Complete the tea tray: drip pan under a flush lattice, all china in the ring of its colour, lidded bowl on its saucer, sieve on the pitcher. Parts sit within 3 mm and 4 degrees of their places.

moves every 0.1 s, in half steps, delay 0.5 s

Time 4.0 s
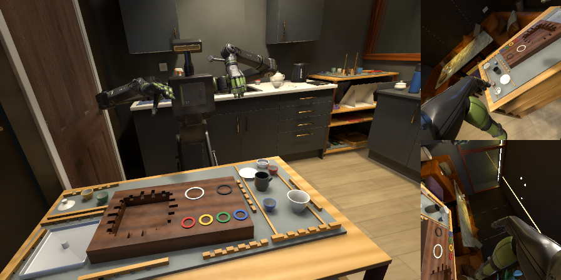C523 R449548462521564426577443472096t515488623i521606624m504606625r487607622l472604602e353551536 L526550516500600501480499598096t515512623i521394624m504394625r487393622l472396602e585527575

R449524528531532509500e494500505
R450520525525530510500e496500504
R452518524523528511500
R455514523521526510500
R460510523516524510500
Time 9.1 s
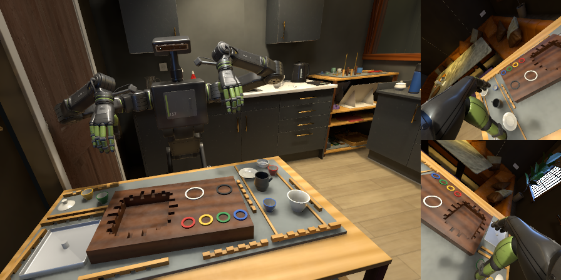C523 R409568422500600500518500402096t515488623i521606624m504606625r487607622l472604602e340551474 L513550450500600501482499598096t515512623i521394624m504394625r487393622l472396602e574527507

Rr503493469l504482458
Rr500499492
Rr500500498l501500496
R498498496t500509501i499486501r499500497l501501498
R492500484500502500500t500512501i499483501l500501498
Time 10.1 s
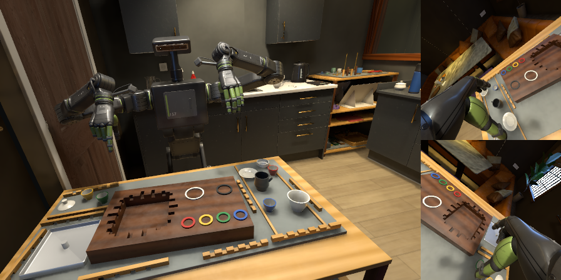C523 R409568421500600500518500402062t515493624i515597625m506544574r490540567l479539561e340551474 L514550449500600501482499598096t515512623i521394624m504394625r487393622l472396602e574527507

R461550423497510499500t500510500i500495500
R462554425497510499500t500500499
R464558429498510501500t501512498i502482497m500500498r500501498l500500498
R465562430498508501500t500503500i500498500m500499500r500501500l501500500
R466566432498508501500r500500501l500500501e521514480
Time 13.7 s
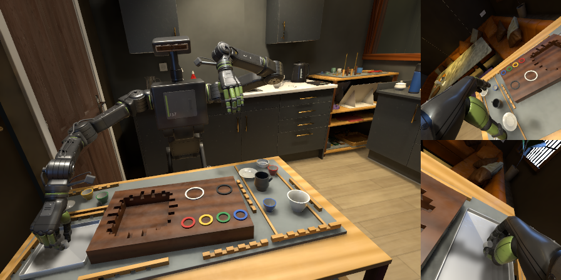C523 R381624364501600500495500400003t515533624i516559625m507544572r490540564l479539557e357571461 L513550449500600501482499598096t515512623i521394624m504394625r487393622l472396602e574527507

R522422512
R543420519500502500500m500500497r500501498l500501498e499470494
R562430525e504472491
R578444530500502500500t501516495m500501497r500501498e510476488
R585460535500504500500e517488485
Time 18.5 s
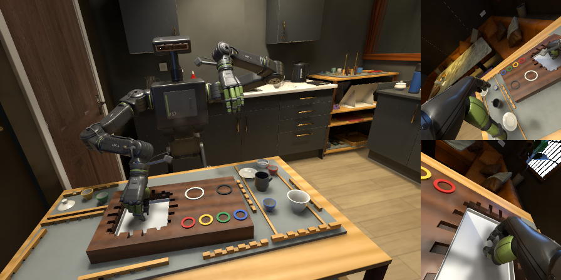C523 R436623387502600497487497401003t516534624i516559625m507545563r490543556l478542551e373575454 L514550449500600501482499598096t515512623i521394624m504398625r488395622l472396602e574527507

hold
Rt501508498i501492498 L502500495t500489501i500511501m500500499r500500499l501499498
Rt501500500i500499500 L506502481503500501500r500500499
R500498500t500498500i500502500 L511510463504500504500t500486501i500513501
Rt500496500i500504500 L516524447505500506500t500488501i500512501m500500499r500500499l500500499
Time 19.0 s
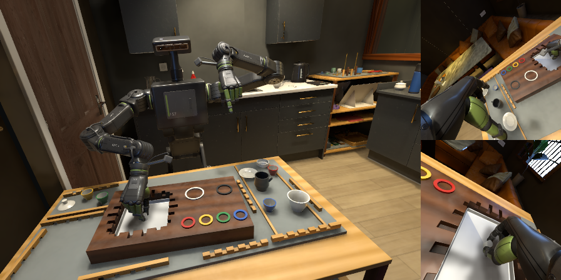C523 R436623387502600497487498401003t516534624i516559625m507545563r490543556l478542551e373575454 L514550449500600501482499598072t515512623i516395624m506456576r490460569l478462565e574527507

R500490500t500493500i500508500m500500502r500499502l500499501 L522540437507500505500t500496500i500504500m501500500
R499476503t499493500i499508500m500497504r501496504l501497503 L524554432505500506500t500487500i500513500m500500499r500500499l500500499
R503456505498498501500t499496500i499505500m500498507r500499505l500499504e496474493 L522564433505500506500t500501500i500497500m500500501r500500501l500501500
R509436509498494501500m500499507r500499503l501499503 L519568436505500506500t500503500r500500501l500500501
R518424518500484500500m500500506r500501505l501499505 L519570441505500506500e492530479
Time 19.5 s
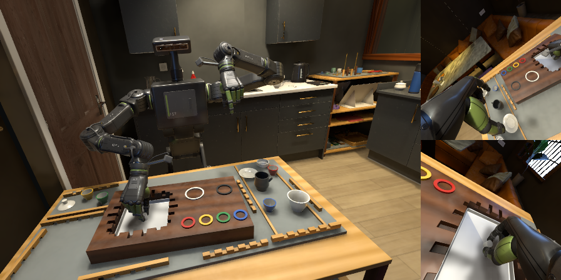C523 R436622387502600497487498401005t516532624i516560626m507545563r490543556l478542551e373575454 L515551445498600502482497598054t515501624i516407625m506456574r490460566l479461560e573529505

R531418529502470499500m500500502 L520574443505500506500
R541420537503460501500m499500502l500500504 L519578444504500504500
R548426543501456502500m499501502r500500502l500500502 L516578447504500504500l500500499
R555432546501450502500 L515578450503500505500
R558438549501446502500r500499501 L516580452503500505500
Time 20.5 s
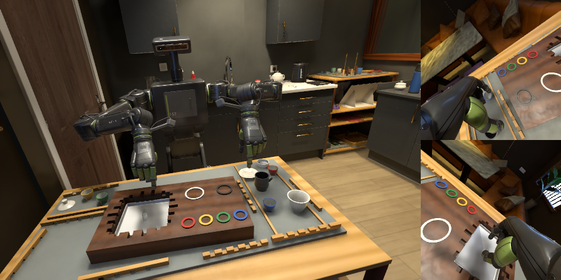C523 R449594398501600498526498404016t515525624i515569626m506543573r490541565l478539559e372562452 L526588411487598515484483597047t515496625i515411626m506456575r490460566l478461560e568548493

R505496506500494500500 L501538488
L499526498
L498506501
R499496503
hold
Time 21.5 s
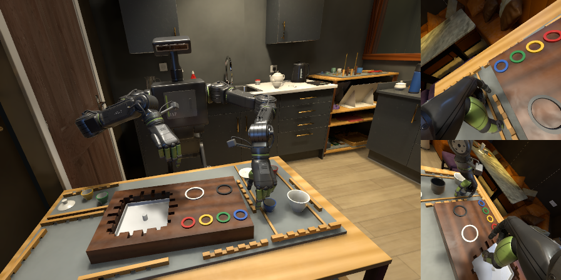C523 R463585410499600499565500424016t515525624i515569626m506543574r490540566l479539560e376558450 L530617397482597519485478596047t515496625i515410626m506456575r490460566l478461559e560561485

L497496504
hold
L499498503
hold
L498504501502500490500
L495510498503498483500
L492514497503498483500
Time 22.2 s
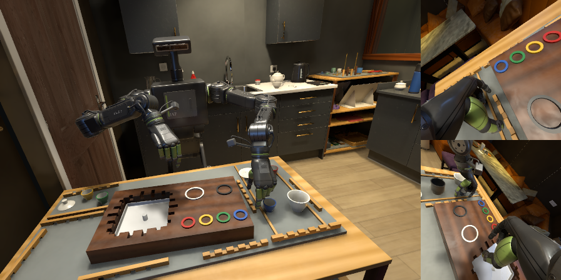C523 R463585410499600499565500424016t515525624i515569626m506543574r490540566l479539560e376558450 L530617398482597519485478596047t515496625i515411626m506456575r490460566l478461559e560560485

L496518500504500485500
L496520502502500490500
L497520504
L497510513
L497500524
L494496532
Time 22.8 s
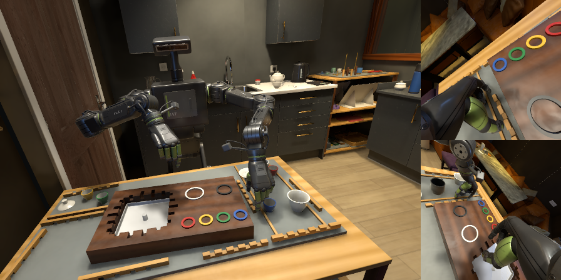C523 R463585409499600499565500424016t515525624i515569626m506543574r490540566l479539560e376558450 L530619397491597521482478596047t515496625i515410626m506456575r490460566l478461559e557560483

L494498537
L492498538
L492498538
L492498538
L493496535e516494514
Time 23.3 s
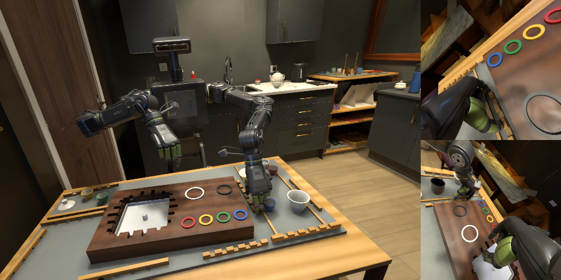C523 R463585409499600499565500424016t515525624i515569626m506543574r490540566l479539560e376558450 L529624399495598522481478596047t515496625i515410626m506456575r490460566l478461559e557561483

L493496530e513492512
L495496525
L496498511
L501494497
L501480493
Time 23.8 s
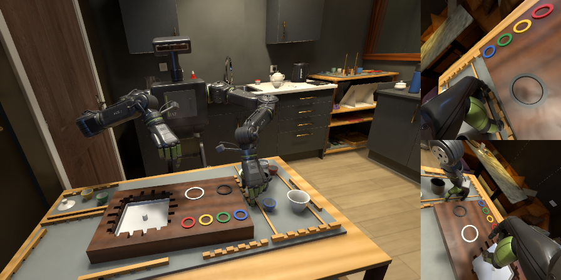C523 R463585410499600499565500424016t515525624i515569626m506543574r490540566l479539560e376558450 L527624409496598522481478596048t515496625i515410626m506456575r490460566l478461559e564561489

L499462498
L498444501
L499434503
L501456502
L501484502
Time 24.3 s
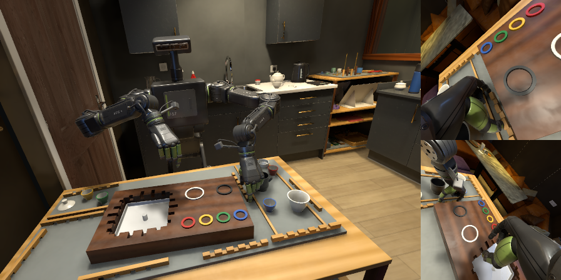C523 R463585410499600499565500424016t515525624i515569626m506543574r490540566l479539560e376558450 L526623414495597522481478596048t515496625i515410626m506456575r490460566l478461559e566560491

L498498501
hold
hold
hold
L499482503
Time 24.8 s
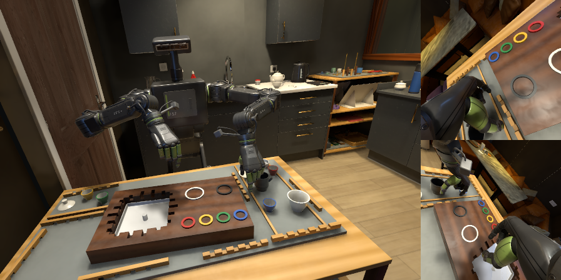C523 R463585410499600499565500424016t515525624i515569626m506543574r490540566l479539560e376558450 L527611413495598522481478596048t515496625i515410626m506456575r490460566l478461559e567555491

L499464503
Re502500499 L499442503e500470500
L498426501
L499418503
L498420501
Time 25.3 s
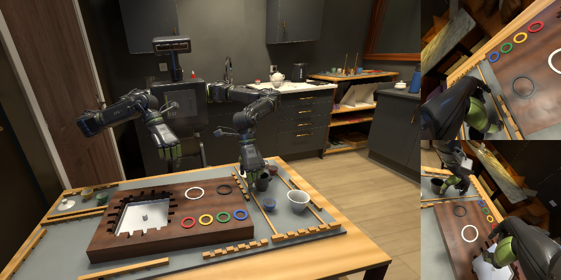C523 R463585410499600499565500424016t515525624i515569626m506543574r490540566l479539560e376558450 L526611413495597522481478596048t515496625i515410626m506456575r490460566l478461559e567555491

L498440501
L498460501
L499482503
hold
hold
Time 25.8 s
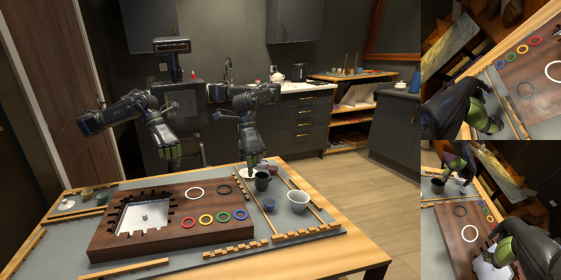C523 R463585410499600499565500424016t515525624i515569626m506543574r490540566l479539560e376558450 L526593413495598522481478596048t515496625i515410626m506456575r490460566l478461559e567548491

hold
B500500494
B500500485
B500500474
B500500464
B500500454
B500500445
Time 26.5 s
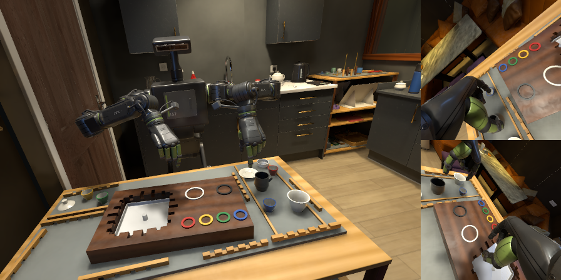C523 R463585409499600499565500424016t515525624i515569626m506543574r490540566l479539560e376558450 L526586413495597522481478596048t515496625i515410626m506456575r490460566l478461559e566544490

B499500438
B499500432
B500500427
B500500424
B500500423
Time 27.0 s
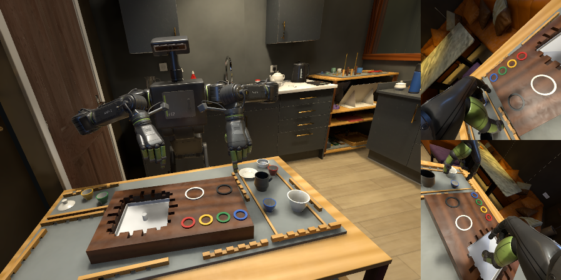C523 R448585409499600499556500417016t515525624i515569626m506543574r490540566l479539560e366558459 L511586406498597522492478597048t515496625i515410626m506456575r490460566l478461559e559544478

B499500423
B499499425
B500499426
B500500431
B500500437
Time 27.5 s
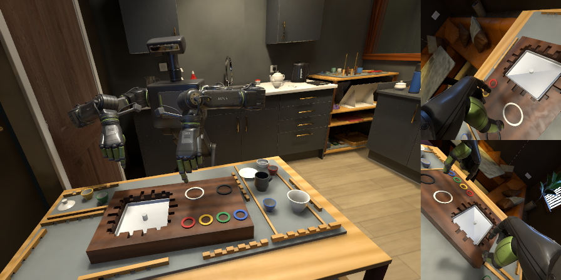C523 R412585416499600500532500405016t515525624i515569626m506543574r490540566l479539560e347558485 L473586396504597522518478596048t515496625i515410626m506456575r490460566l478461559e538544453

L503498501 B500500445
B500500452
B499500461
B499500471
B500500482
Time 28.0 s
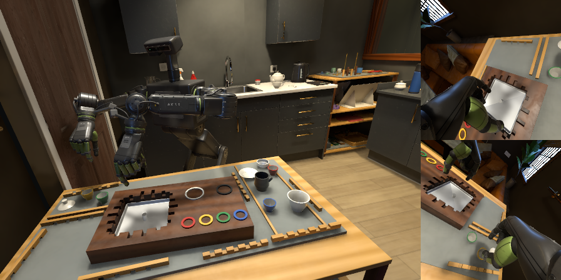C523 R377585433499600500504500400016t515525624i515569626m506543574r490540566l479539560e334558518 L429586397510597520544478587048t515496625i515410626m506456575r490460566l478461559e508544433

B500500492
hold
hold
hold
hold
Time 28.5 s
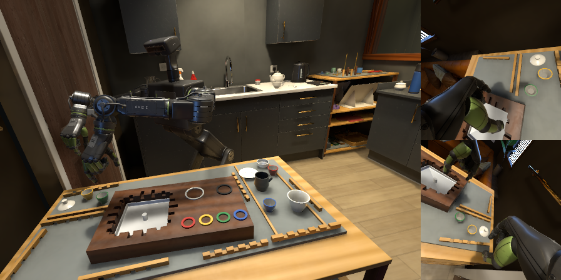C523 R359585448499600500487500401016t515525624i515569626m506543574r490540566l479539560e331558539 L404586403513597518558478578048t515496625i515410626m506456575r490460566l478461559e488544425

hold
L516498496498496501500t500491500i500509500
L537498488498494501500t500490500i500510500
L562498480498490501500t500491500i500510500
L581498475496486502500t500491500i500511500
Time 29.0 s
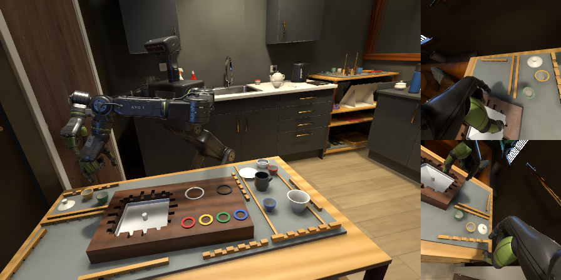C523 R358585449499600500486500401016t515525624i515569626m506543574r490540566l479539560e331558541 L403586404513597518559478577048t515496625i515410626m506456575r490460566l478461559e486544425

L595498470497482504500t500491500i500511500
L600500467497480504500t500491499i500507499
L602502467495480503500t500497499i500507499m500500499r500500499e583502518
L602502467494482501500t501484496i502519495m500500497r500500497l501500498
L602502467496482500500t500496499i500505499m500500499r500500499l501500500
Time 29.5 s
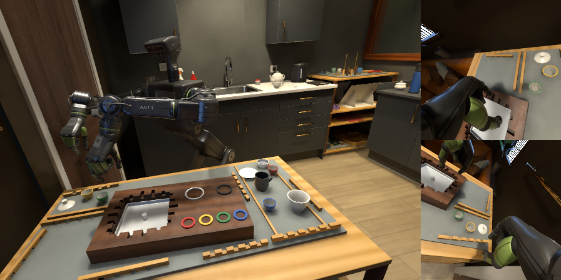C523 R358585449499600500486500401016t515525624i515569626m506543574r490540566l479539560e331558541 L412586400512598517555479581032t515486625i515421626m506456575r490460566l478461559e493545425

L599504466496482502500t501483496i502513496m500500498r500500498l501500499
L599506466496482502500t499506502i498489503m500500502r500500502l500500501
L600506467496480500500l500500501
L600506467494480501500
L602508467494482501500
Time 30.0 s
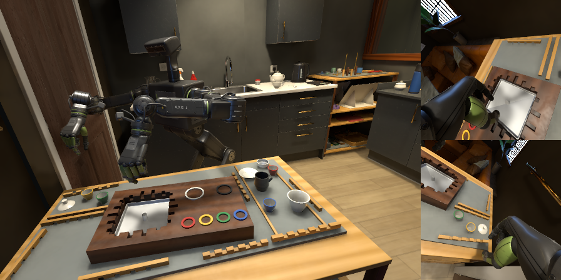C523 R358585449499600500486500401016t515525624i515569626m506543574r490540566l479539560e331558541 L440587391506599514539485591007t516471623i517441623m506456573r490460565l479461558e517547429

L600510467496482500500
L600514467496480500500
L598516468493480499500
L598518468493482499500
L597520467496482500500
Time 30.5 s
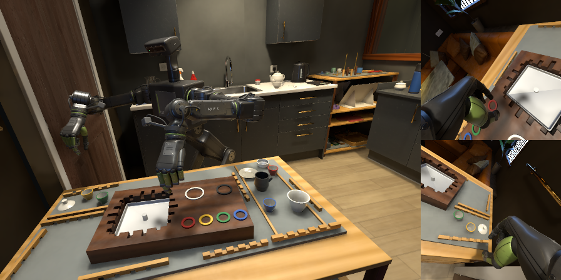C523 R358585449499600500486500401016t515525624i515569626m506543574r490540566l479539560e331558541 L468590381501599511522489597016t515475624i515432626m506456575r490460566l479461559e536550439

L596524467496482500500
L595528470495482498500
L593534471495482498500
L588544471494482501500
L583554474496484500500
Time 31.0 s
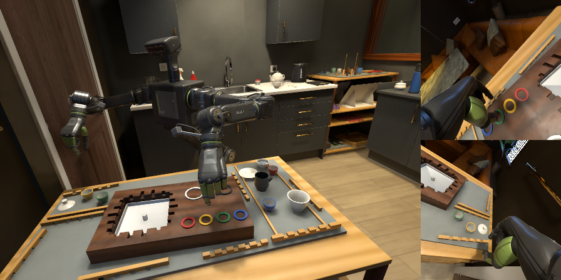C523 R358585449499600500486500401016t515525624i515569626m506543574r490540566l479539560e331558541 L496595371500600506505494600017t515475624i515431626m506456575r490460566l479461559e547552449

L566562480495488498500
L546566486495490498500
L526554494
L509534500
L501516502
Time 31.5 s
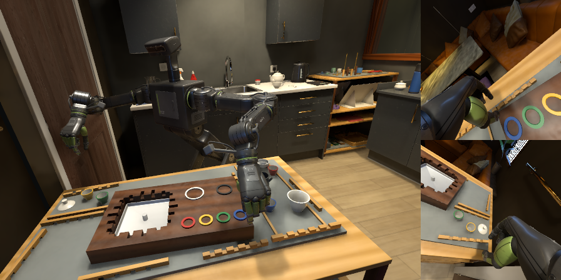C523 R358585449499600500486500401016t515525624i515569626m506543574r490540566l479539560e331558541 L521606362499600502487498599017t515475624i515431626m506456575r490460566l479461560e552552454

hold
hold
hold
hold
hold
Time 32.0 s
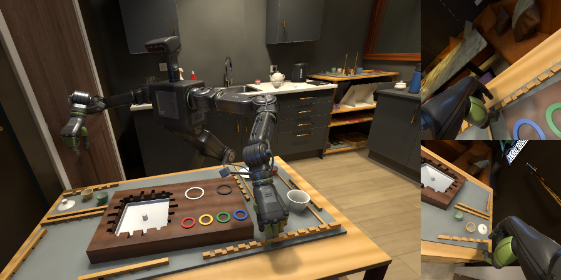C523 R358585449499600500486500401016t515525624i515569626m506543574r490540566l479539560e331558541 L530620358499600500482500598017t515475624i515431626m506456575r490460566l479461560e552553453

L497496504
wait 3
L501510502500498500500t500494500i500507500
L501522502501498502500
L499524503t500494500i500508499
L499518503500500500500t500495500i501508500
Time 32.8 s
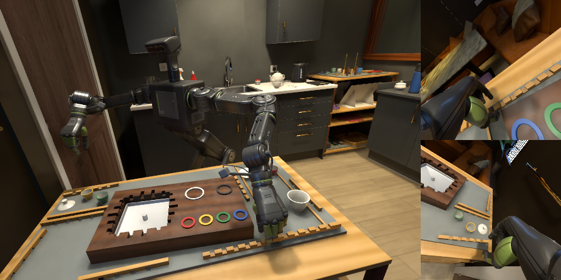C523 R358585449499600500486500401016t515525624i515569626m506543574r490540566l479539560e331558541 L530621358500600500482500598017t515475624i515431626m506456575r490460566l479461560e551553453

L499508503t500496500i501506500
Lt500496500i501506500
Lt500499500i501505500
Lt501492498i502510497m500500499r500500499l500500499
Lt502484494i503517492m500500497r500500497l500500497
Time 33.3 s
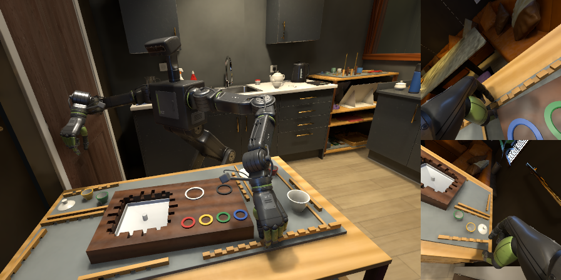C523 R358585449499600500486500401016t515525624i515569626m506543574r490540566l479539560e331558541 L530625358499600501481499598007t515469624i515439626m506456575r490460566l479461560e550554452

Lt503478491i504522489l501500497
Li503520490m500500497r500500497
L500494504t502478492i504521491m500500497r500500497l501499498
L500482504m500500497r500500497l501500498
L501466502m500500497r500500497l500500498
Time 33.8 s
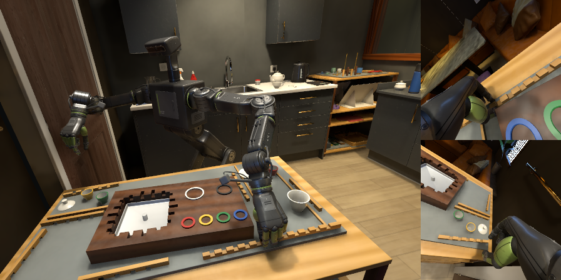C523 R358585449499600500486500401016t515525624i515569626m506543574r490540566l479539560e331558541 L530626358499600500481499598001t515467625i517445626m506456574r490460566l479461559e550554452

L500442500i504522490m500500497r500500497l500500498
L496424502500502500500
L482414505503510501500m500500497r500499497l500499498
L463414507503522501500
L439428508505536502500t504480493i503523490m500500497l500499498
